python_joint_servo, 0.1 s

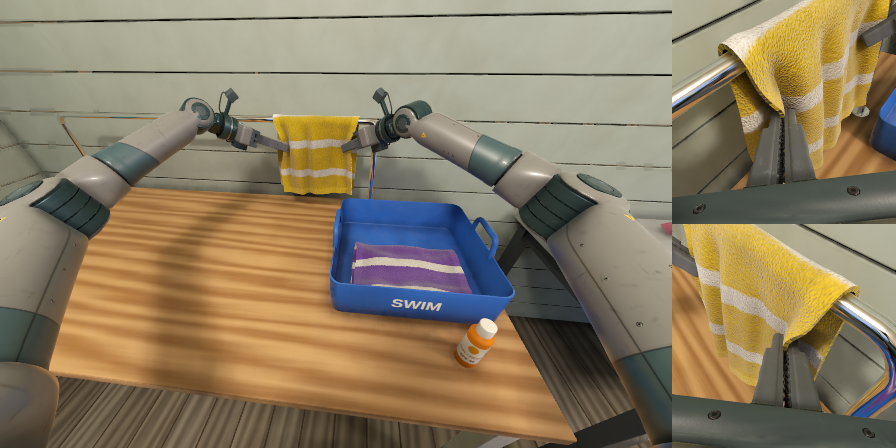R joints 93 17 -76 67 -100 43 6, 889 55 272, 62 63 -47, 71 -70 1, 3. L joints 91 43 -72 65 110 -51 -30, 884 268 268, 63 -62 -47, -70 -71 0, 3. Torso joints 565. Base. Head 6 36. Camera 144 11 506, 80 8 -59, 11 -99 0
right.servo_j([1.623, 0.301, -1.319, 1.175, -1.739, 0.752, 0.110])
right.gripper.move(0.003)
left.servo_j([1.593, 0.757, -1.261, 1.136, 1.924, -0.882, -0.529])
left.gripper.move(0.003)
torso.move(0.565)
base.move(0.000, 0.000, 0.000)
head.move(0.106, 0.627)

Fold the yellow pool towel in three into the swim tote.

right.servo_j([1.634, 0.318, -1.322, 1.217, -1.754, 0.762, 0.149])
right.gripper.move(0.000)
left.servo_j([1.603, 0.778, -1.264, 1.177, 1.915, -0.882, -0.497])
left.gripper.move(0.000)
head.move(0.104, 0.629)
